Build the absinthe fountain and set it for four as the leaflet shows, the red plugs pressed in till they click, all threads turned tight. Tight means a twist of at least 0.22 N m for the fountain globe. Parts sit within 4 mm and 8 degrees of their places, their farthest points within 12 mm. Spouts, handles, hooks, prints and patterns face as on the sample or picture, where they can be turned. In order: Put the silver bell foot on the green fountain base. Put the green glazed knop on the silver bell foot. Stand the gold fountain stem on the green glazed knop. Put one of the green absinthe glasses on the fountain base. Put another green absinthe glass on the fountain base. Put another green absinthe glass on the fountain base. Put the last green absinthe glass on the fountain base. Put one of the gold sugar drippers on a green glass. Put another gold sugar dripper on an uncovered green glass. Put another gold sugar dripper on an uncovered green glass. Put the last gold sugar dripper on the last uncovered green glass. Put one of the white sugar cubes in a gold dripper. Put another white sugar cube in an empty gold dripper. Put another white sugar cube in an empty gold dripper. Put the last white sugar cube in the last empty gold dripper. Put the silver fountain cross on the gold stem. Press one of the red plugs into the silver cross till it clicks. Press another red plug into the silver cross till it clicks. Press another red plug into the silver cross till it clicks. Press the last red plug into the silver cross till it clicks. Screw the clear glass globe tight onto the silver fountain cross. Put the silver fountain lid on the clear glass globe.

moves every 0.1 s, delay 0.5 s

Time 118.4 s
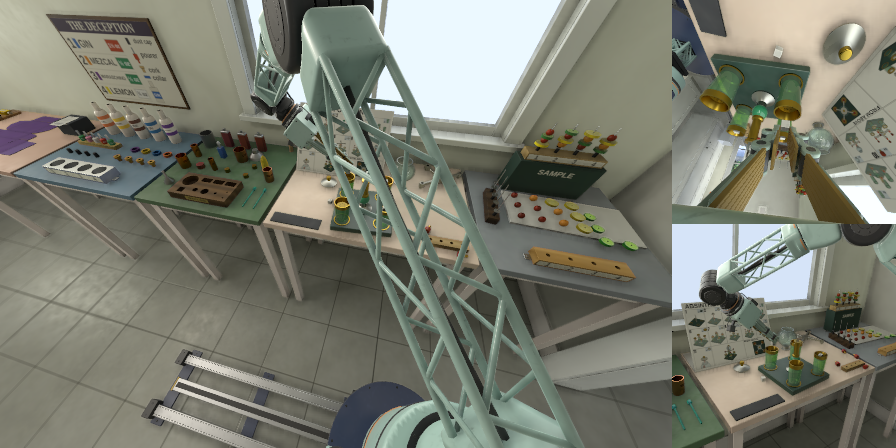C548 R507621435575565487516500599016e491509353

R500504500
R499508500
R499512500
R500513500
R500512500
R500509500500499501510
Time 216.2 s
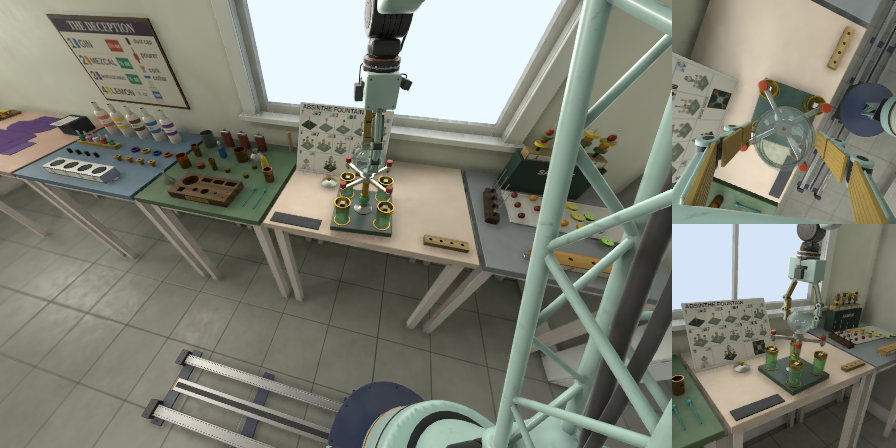C548 R525598414500600500513500401122e540457311

R500500500500457500500
R500500500500458500500
R500500500500458500500
R500500500500458500500
R500500500500457500500
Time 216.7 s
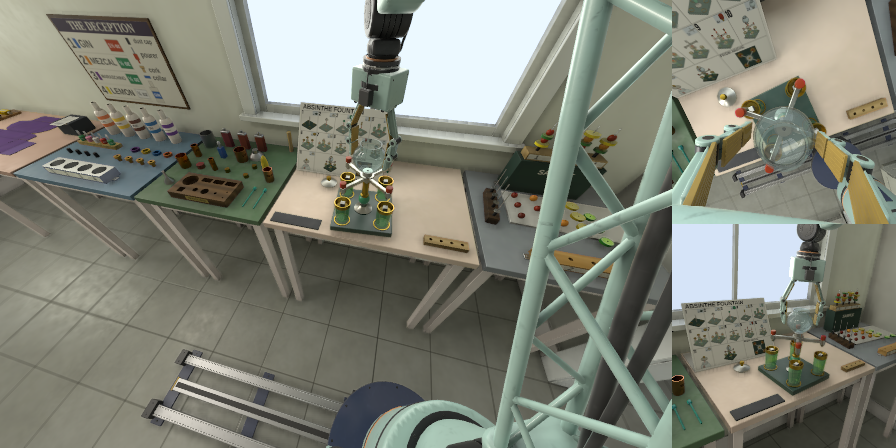C548 R525598414500600500579500438122e540457311

R500500500500457500500
R500500500500458500500
R500500500500458500500
R500500500500458500500
R500500500500457500500
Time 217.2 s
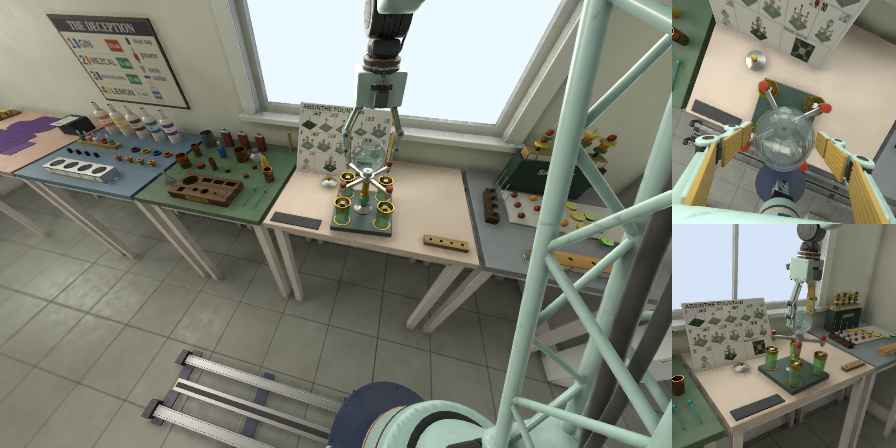C548 R525598414500600500599500512122e540457311

R500500500500457500500
R500500500500457500500
R500500500500458500500
R500500500500458500500
R500500500500458500500
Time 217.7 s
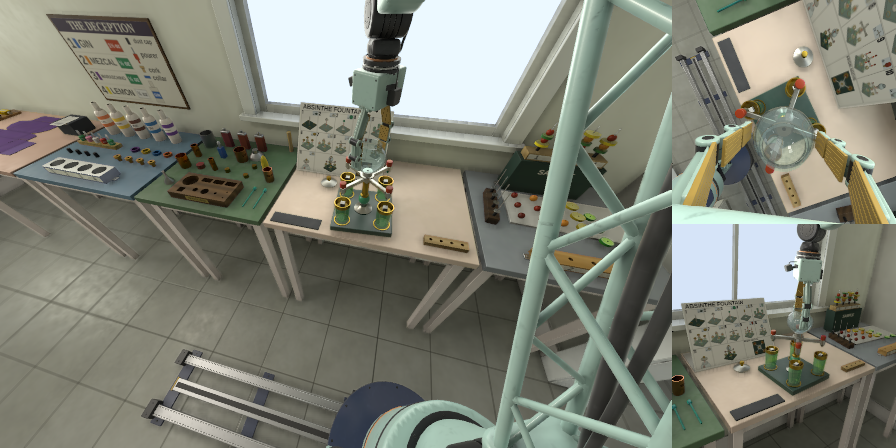C548 R525598414500600500562500578122e540457311

R500500500500458500500
R500500500500458500500
R500500500500457500500
R500500500500457500500
R500499500500457500500
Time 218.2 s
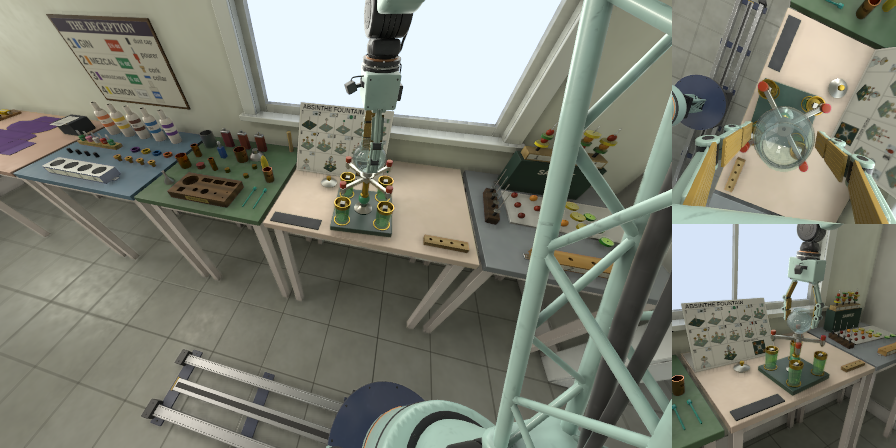C548 R525598414500600500489500599122e540457311

R500499500500458500500
R500500500500458500500
R500501500500467500500
R500500500500483500500
hold
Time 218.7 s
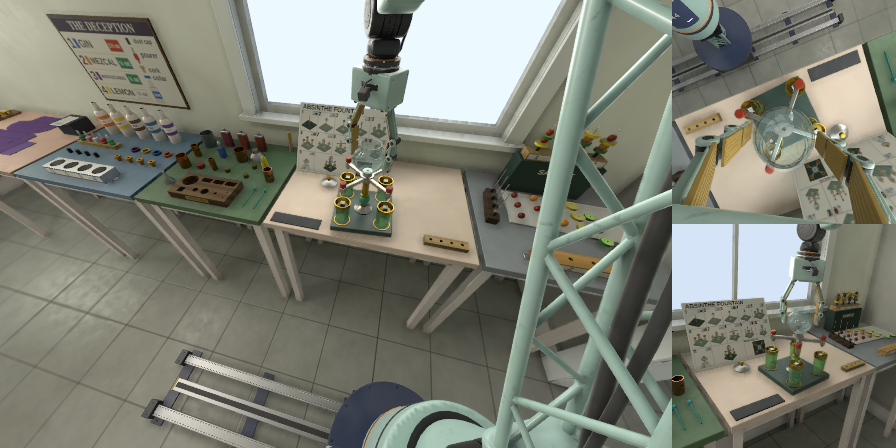C548 R525598414500600500427500568122e540457311

hold
R500500500500501500481
hold
hold
hold
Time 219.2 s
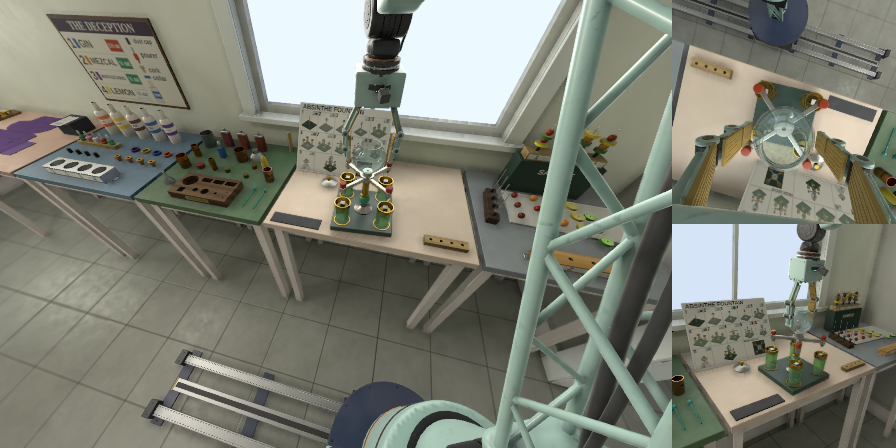C548 R525598414500600500400500506122e540457311

hold
hold
R500500500500500500494
hold
hold
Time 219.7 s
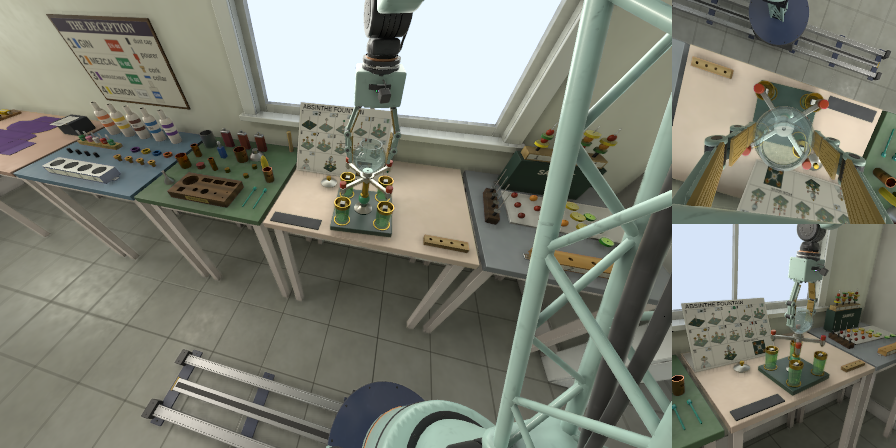C548 R525598414500600500400500506107e540457311

R500500500500517500500
R500500500500535500500
R500500500500543500500
R500500500500543500500
R500500500500542500500
R500500500500542500500
R500500500500542500500
R500500500500543500500
R500500500500543500500
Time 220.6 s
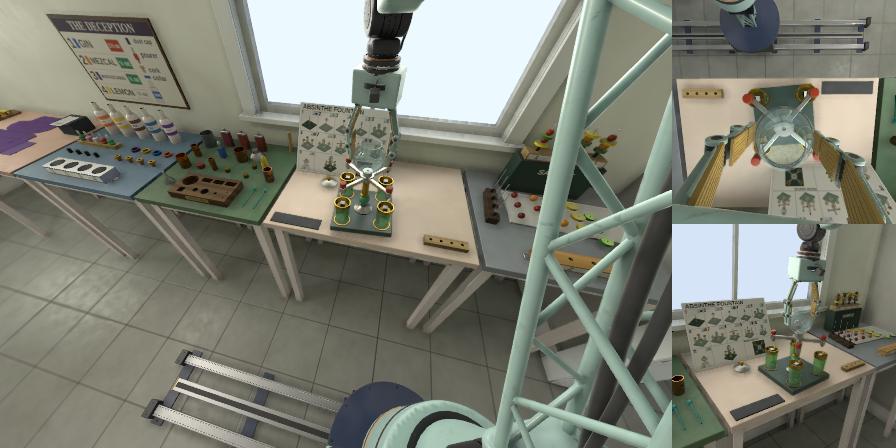C548 R525598414500600500411500545107e540457311

R500500500500542500500
R500500500500542500500
R500500500500542500500
R500500500501543500500
R500500500500543500500
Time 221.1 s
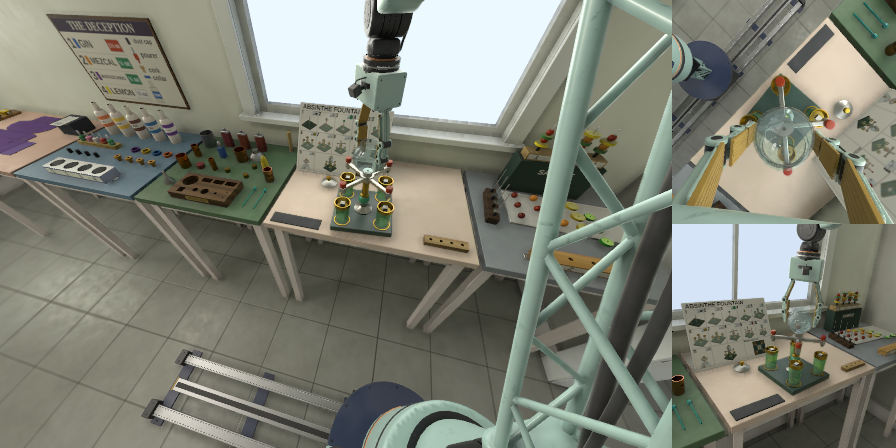C548 R525598414500600500468500595107e540457311

R500500500500543500500
R500500500500542500500
R500500500500542500500
R500500500500542500500
R500500500500543500500
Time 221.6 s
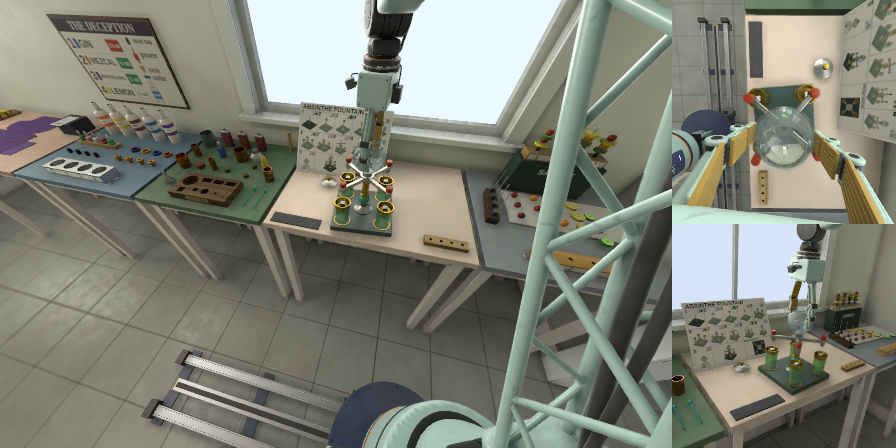C548 R525598414500600500537500593107e540457311

R500500500500543500500
R500500500500542500500
R500500500500542500500
R500500500500543500500
R500500500500543500500
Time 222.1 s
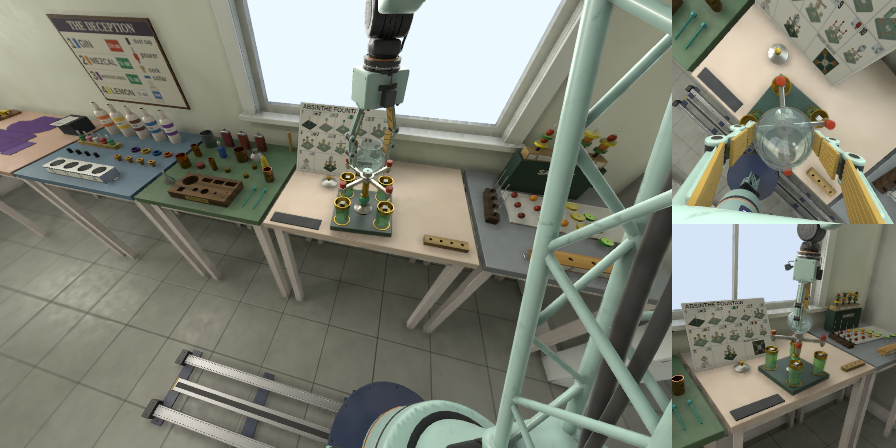C548 R525598414500600500594500533107e540457311

R500500500500542500500
R500500500499542500500
R500500500499542500500
R500500500500543500500
R500500500500543499500
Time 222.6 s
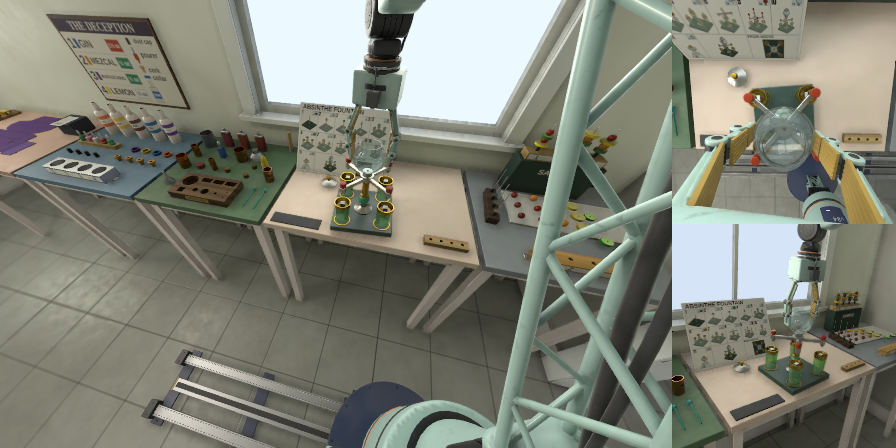C548 R525598414500600500590500457107e540457311

R500500500500542500500
R500500500499542501500
R500500500500542501500
R500500500500543500500
R500500500499543499500
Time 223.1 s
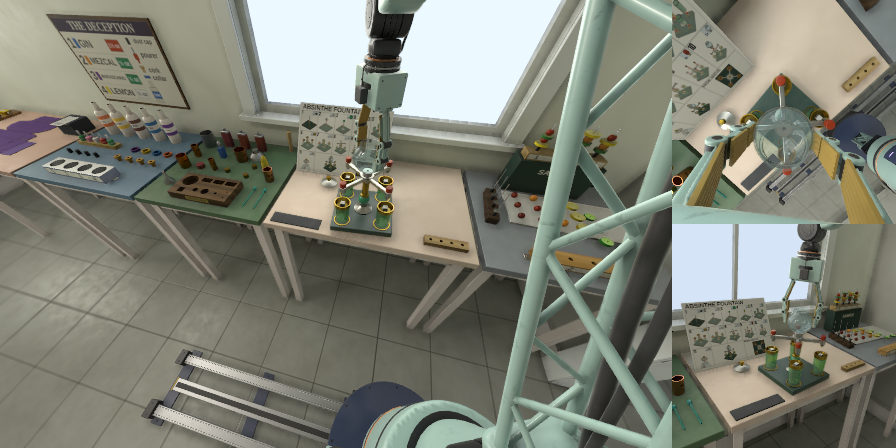C548 R525598414500600500533500406107e540457311

R500500500499543500500
R500500500500542500500
R500500500500542501500
R500500500500533500500
R500500500500517500500
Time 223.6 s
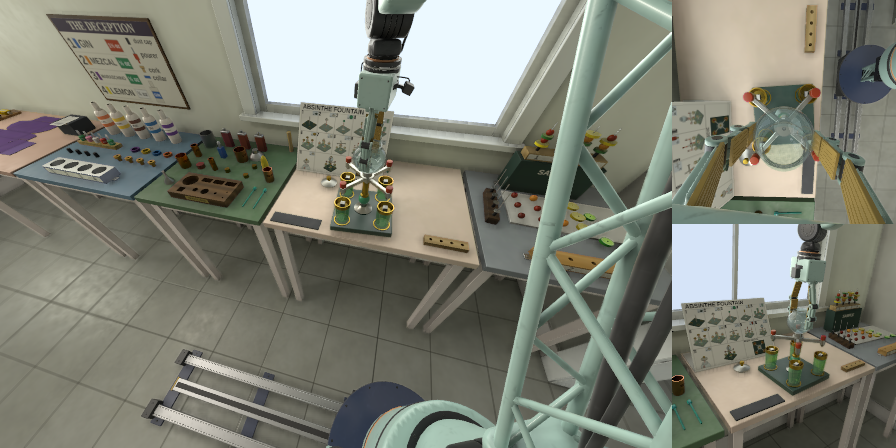C548 R525598414500600500458500409107e540457311

hold
hold
R500500500500499500515
hold
R500500500500500500500
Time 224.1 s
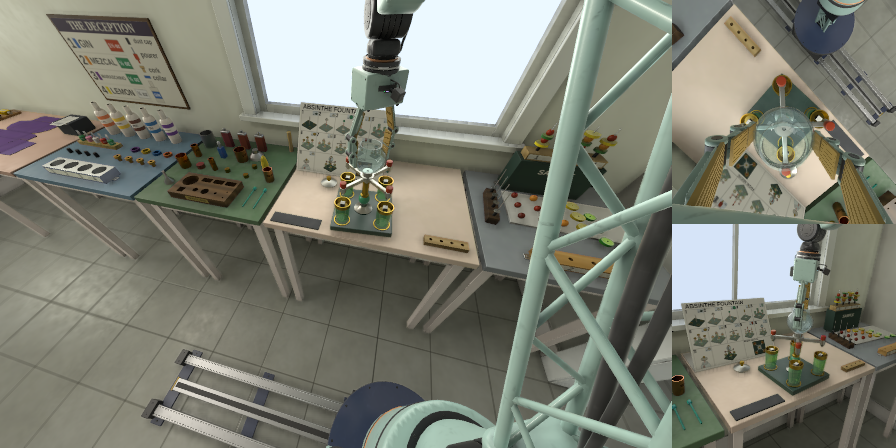C548 R525598414500600500408500461107e540457311

hold
R500500500500497500500
R500500500500483500500
R500500500500467500500
R500500500500459500500
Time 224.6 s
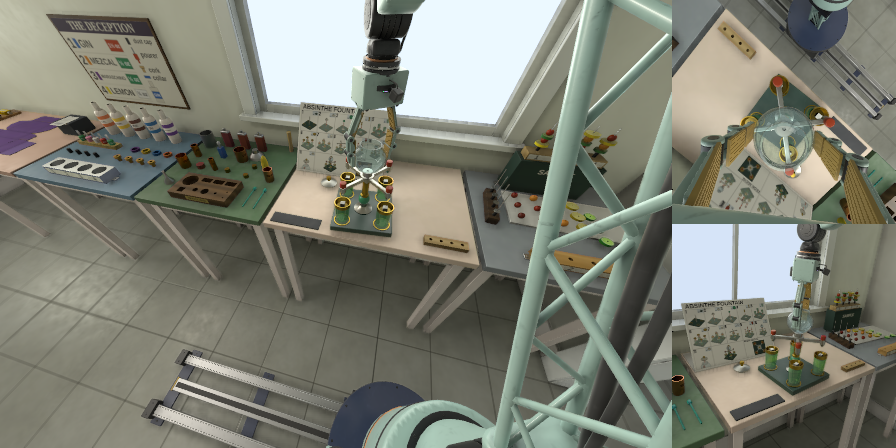C548 R525598414500600500407500464120e540457311

R500500500500457500500
R500500500500457500500
R500500500500458500500
R500500500500458500500
R500500500500458500500
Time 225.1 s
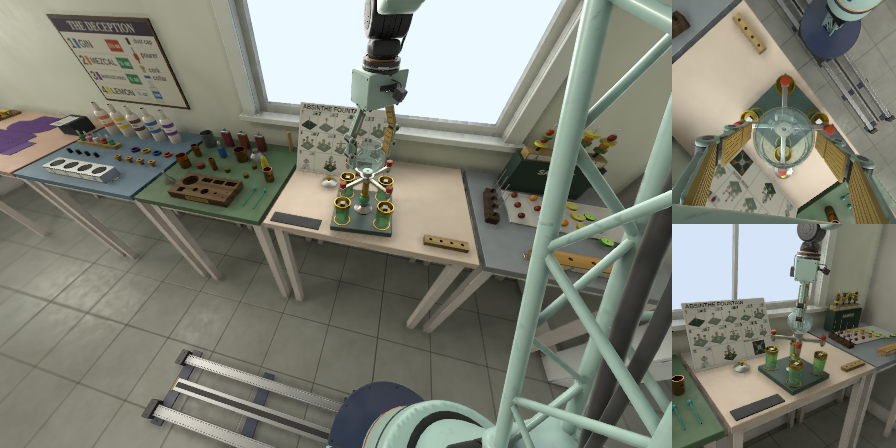C548 R525598414500600500417500443122e540457311

R500500500500457500500
R500500500500458500500
R500500500500458500500
R500500500500458500500
R500500500500457500500
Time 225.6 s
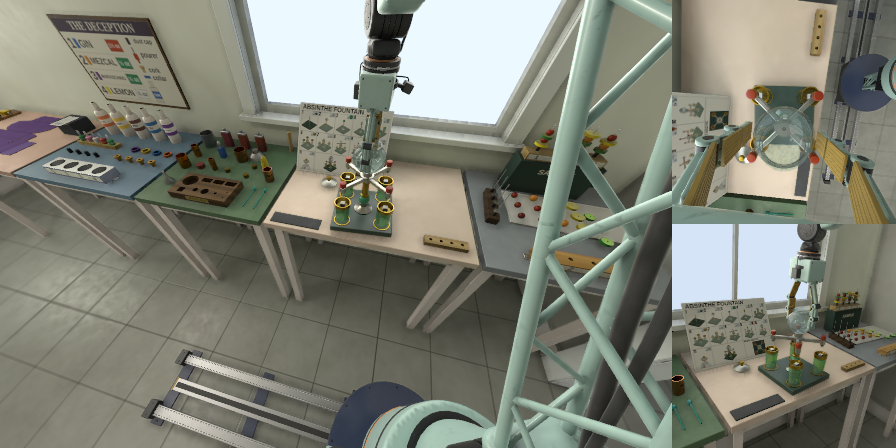C548 R525598414500600500481500402122e540457311

R500500500500457500500
R500500500500458500500
R500500500500458500500
R500500500500458499500
R500500500500458499500
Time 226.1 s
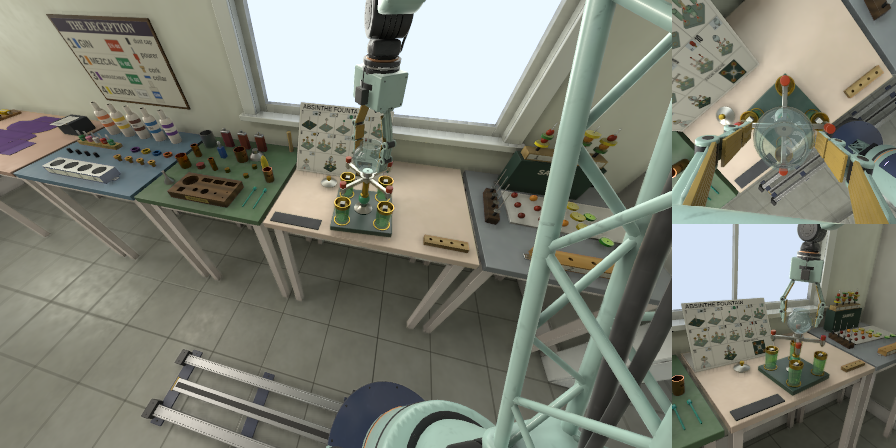C548 R525598414500600500549501413122e540457311

R500500500500459500500
R500500500500471500500
R500500500500488500500
hold
R501500500500501500480
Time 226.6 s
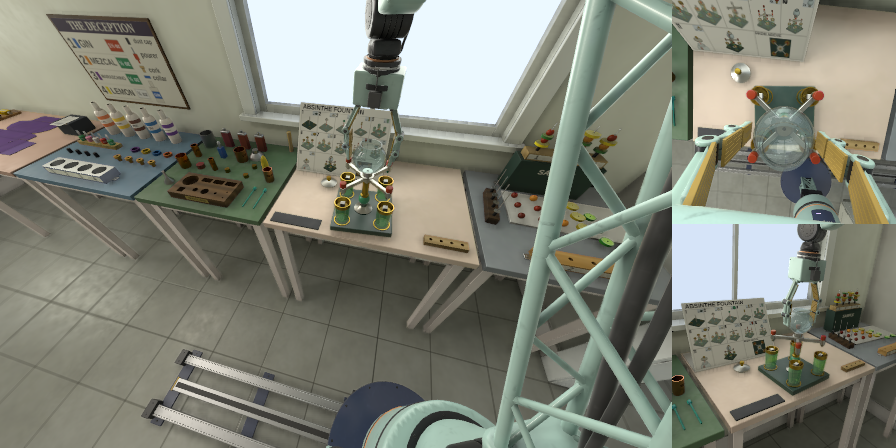C548 R525598414500600500598500480122e540457311

hold
hold
hold
hold
hold
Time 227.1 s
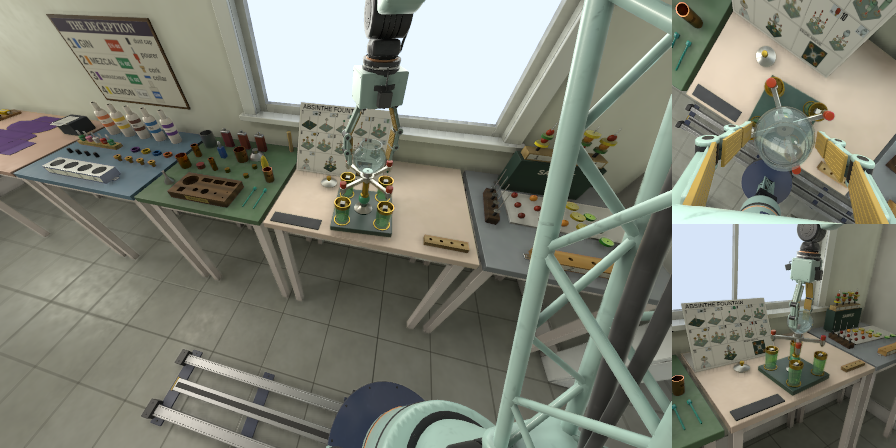C548 R525598414500600500598500521122e540457311

R500500500500501500492
R500500500500514500500
R500500500500530500500
R500500501500539500500
R500500501500541500500
R500500501500542500500
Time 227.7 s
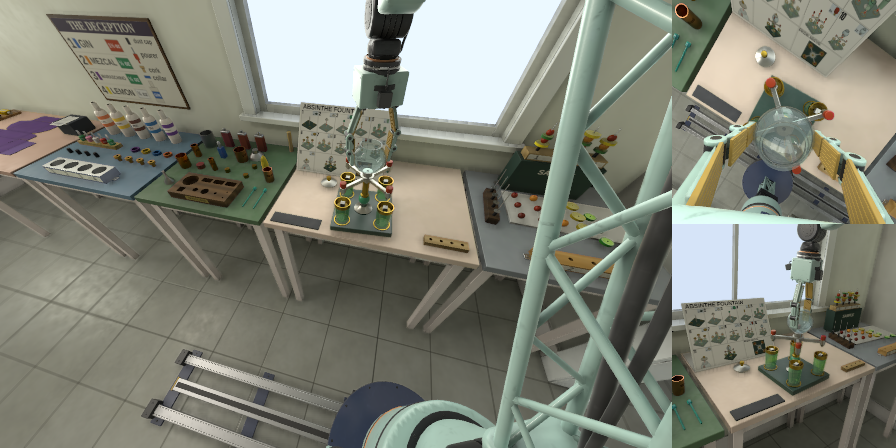C548 R525598414500600500598500520108e540457311

R500500500500542500500
R500500500500542500500
R500500500500541500500
R500500500500541500500
R500500500500541500500
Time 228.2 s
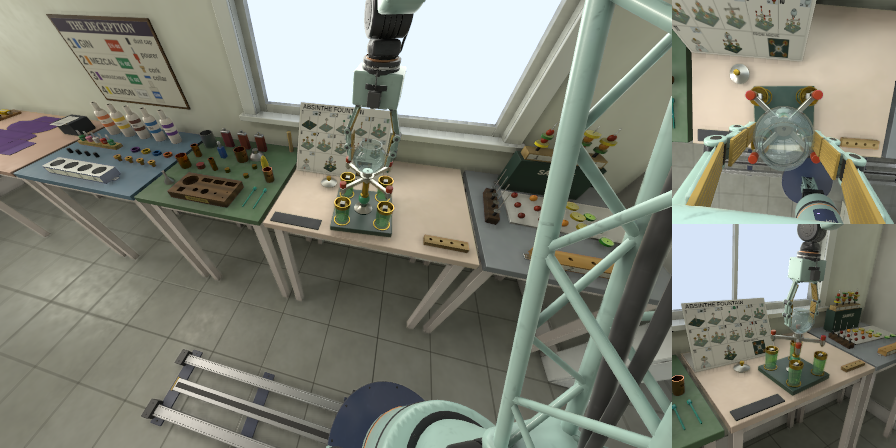C548 R525598414500600500593500463108e540457311

R500500500500540501500
R500500500500538501500
R500500500500536500500
R500500500500535499500
R500500500500529500500
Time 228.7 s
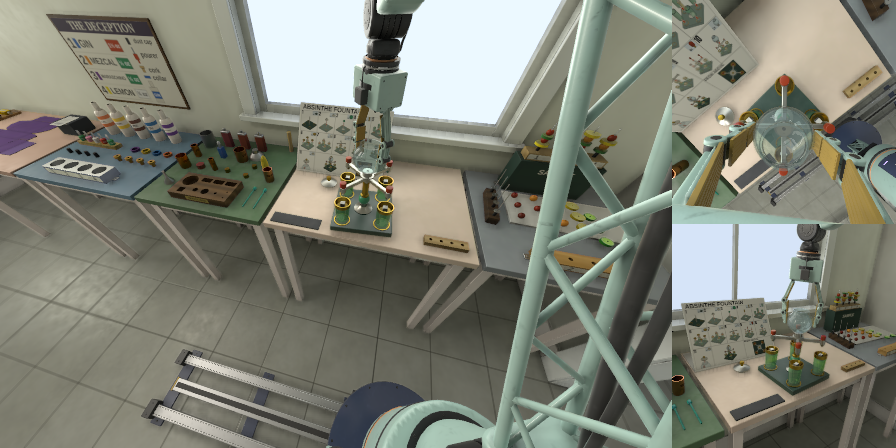C548 R525598414500600500542500409108e540457311

R500500500500517501500
hold
hold
R500500500500502499515
R500500500500501500500
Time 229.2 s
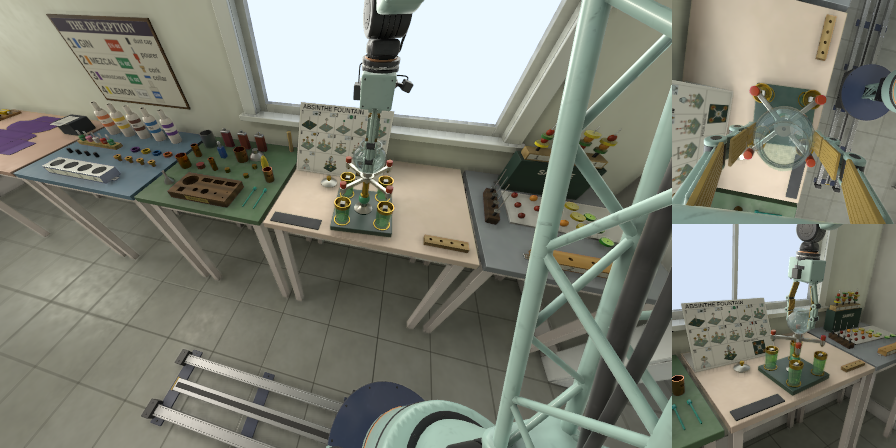C548 R525598414501600500484500401109e540457311

hold
hold
hold
hold
hold
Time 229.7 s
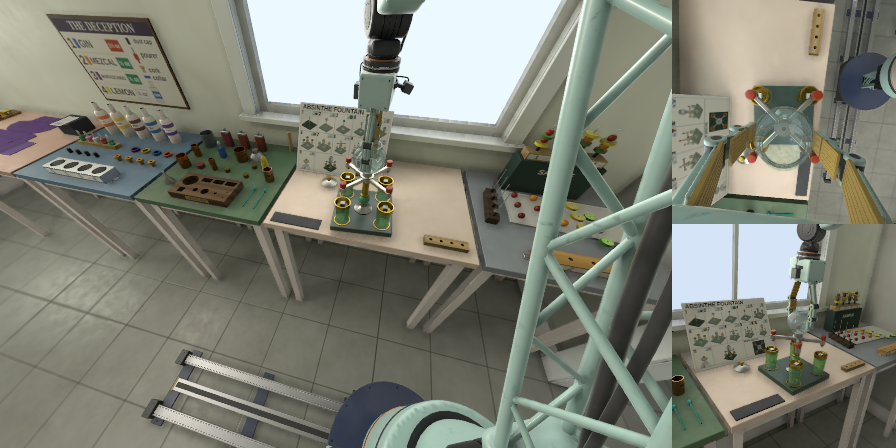C548 R525598414500600500472500404108e540457311

hold
R500492500
R500482500
R500465501
R498455503
R491451511
R484456521
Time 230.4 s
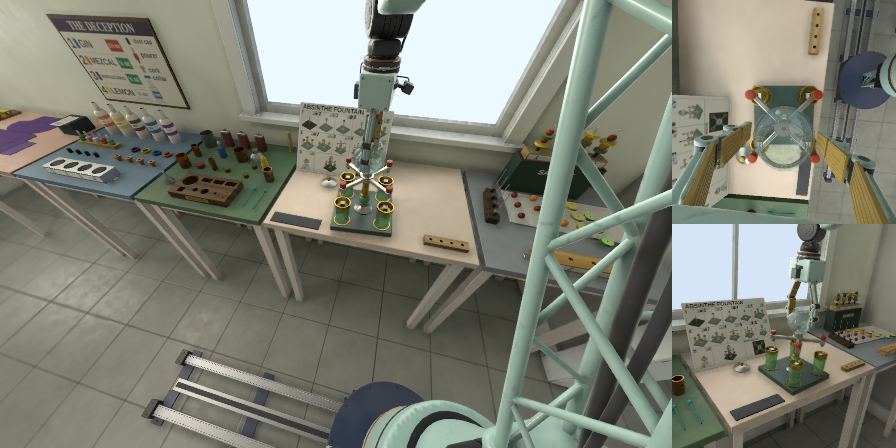C548 R525598414500600500471500404124e540457311

R477470531
R473486536499500500460
R473511535500500500460
R476530531500500500460
R479543527501500500460
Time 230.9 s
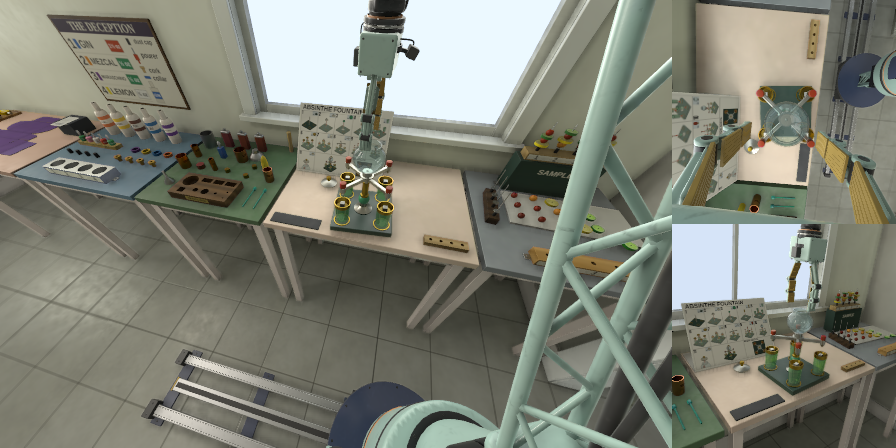C548 R522578417499600501471501404124e541454306

R482549526501500501460
R483550523501500501460
R482550523
R481550523
R482549523
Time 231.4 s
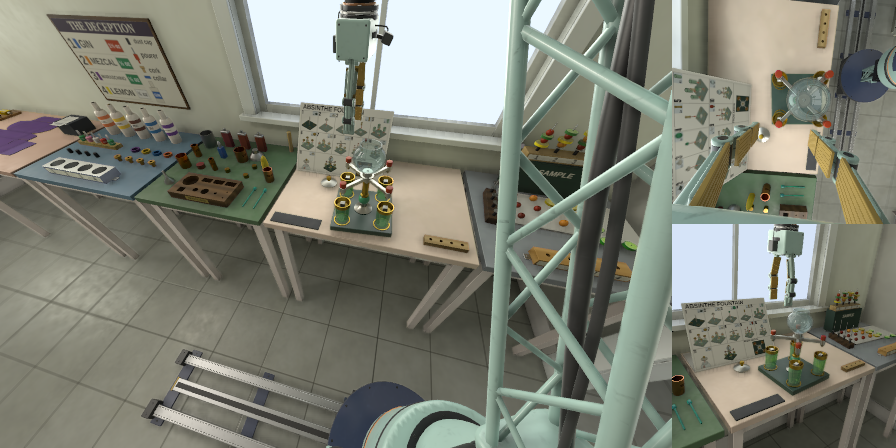C548 R511577432500600499471499404097e534463321

R483550523
R483550523
R482550523
R482550523
R484548520
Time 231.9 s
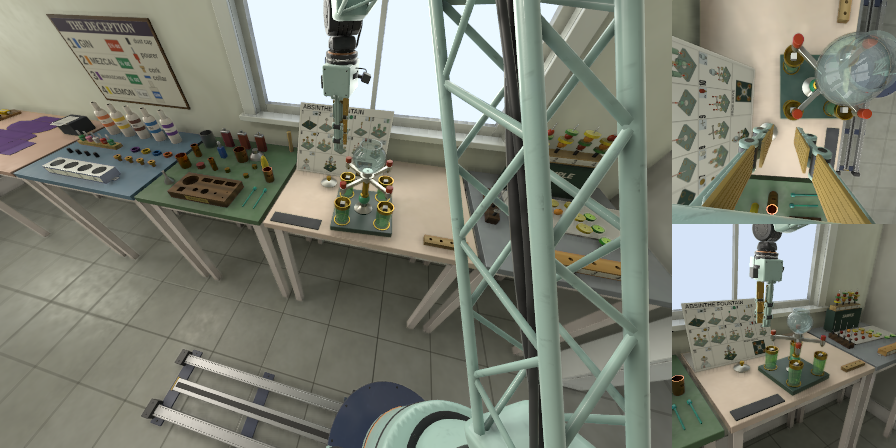C548 R501604445500600498471498404042e527477337

R488544516
R493533509
R497522504
R499513501
R500507500
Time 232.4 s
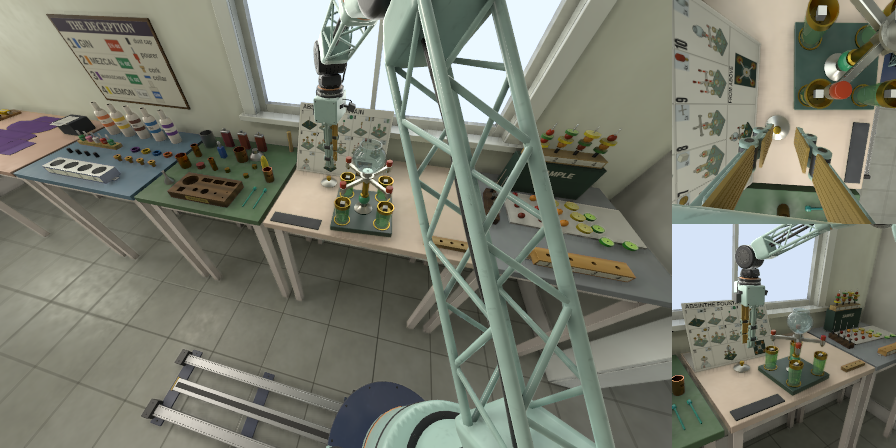C548 R492629457500600498471498404042e520495353

R500503500
R500501500501500500500
hold
hold
R500507501
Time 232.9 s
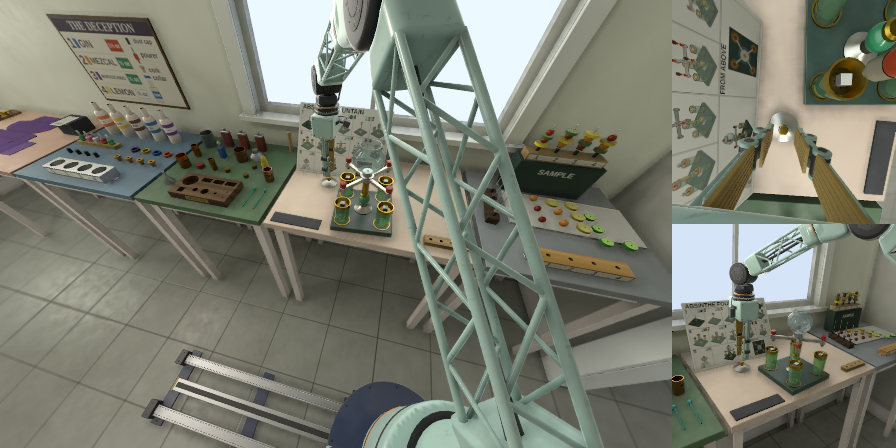C548 R489643460500600499471499404042e517504360

R500515501
R500520501
R500518500500500500472
R500512500
R500506500
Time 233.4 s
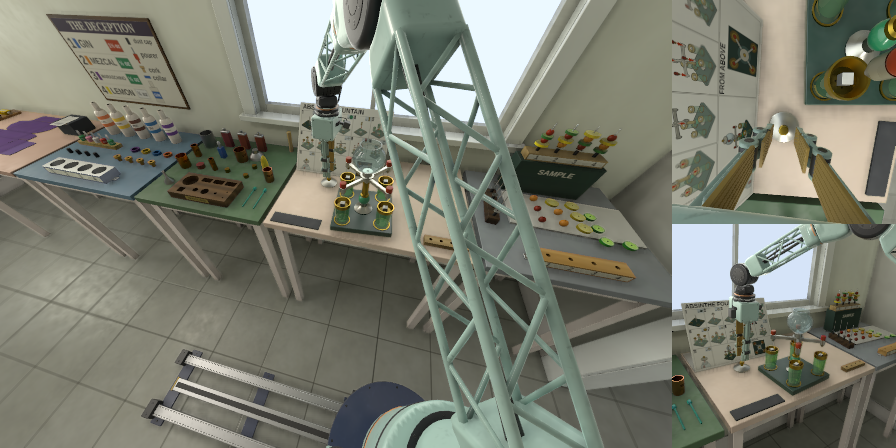C548 R489643460500600500471500404042e517504359

hold
hold
hold
hold
R500500500500500500492
